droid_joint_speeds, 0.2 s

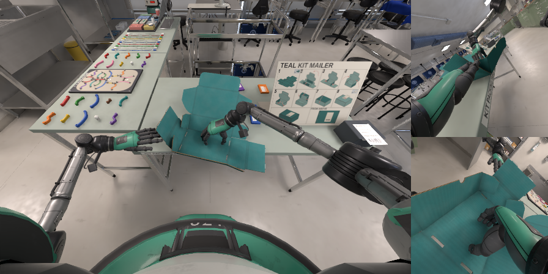R joints 51 31 -64 78 88 -62 -57, 468 -43 798, -6 2 -100, 2 100 2, 63, tips 15 9 125, 21 85 125, 1 89 126, -13 86 121, -28 88 109. L joints 6 29 7 80 97 -83 -92, 422 256 803, 15 -49 -86, -25 82 -51, 30, tips 56 -104 74, 29 -144 97, 4 -154 102, -18 -145 98, -40 -122 85. Torso joints 297. Base. Head 0 50. Camera 106 0 1343, 59 0 -81, 0 -100 0

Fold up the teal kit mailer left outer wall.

[0.00, 0.01, 0.00, 0.02, 0.00, 0.00, 0.01, 0.33, 0.000, 0.000, 0.000, 0.000, 0.000, 0.000, 0.004, -0.006, -0.003, 0.000, 0.000, 0.000, 0.000, 0.000, 0.000, 0.26, -0.22, -0.12, -0.26, 0.23, -0.25, -0.18, 0.67, 0.000, 0.000, 0.000, 0.000, 0.000, 0.000, 0.001, 0.005, 0.002, 0.000, 0.000, 0.000, 0.000, 0.000, 0.000, 0.000, 0.000, 0.000, 0.00, 0.00, 0.00]
